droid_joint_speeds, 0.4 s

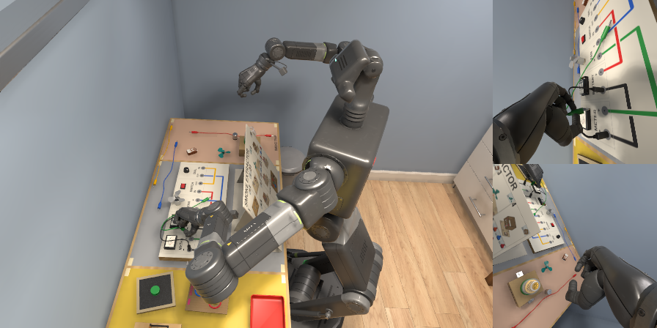R joints 92 73 -83 111 96 -60 -21, 446 -290 309, 13 -11 -99, 58 82 -1, 9, tips 18 29 107, 18 64 108, 7 43 74, -10 41 66, -21 39 60. L joints 64 65 -105 123 0 -59 54, 418 286 83, 32 43 -85, -85 52 -6, 1, tips 18 -34 106, 19 -56 108, 6 -44 65, -10 -42 57, -22 -41 52. Torso joints 377. Base. Camera -62 822 1118, 29 -65 -70, -90 -44 4

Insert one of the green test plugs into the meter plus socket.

[0.00, 0.00, 0.00, 0.00, 0.00, 0.00, 0.00, 0.90, 0.000, 0.000, 0.000, 0.000, 0.000, 0.000, 0.000, 0.000, 0.000, 0.000, 0.000, 0.000, 0.000, 0.000, 0.000, -0.09, -0.04, -0.01, -0.07, -0.12, 0.00, 0.06, 1.00, 0.000, 0.000, 0.000, 0.000, 0.000, 0.000, 0.000, 0.000, 0.000, 0.000, 0.000, 0.000, 0.000, 0.000, 0.000, 0.000, 0.000, 0.000, 0.000]
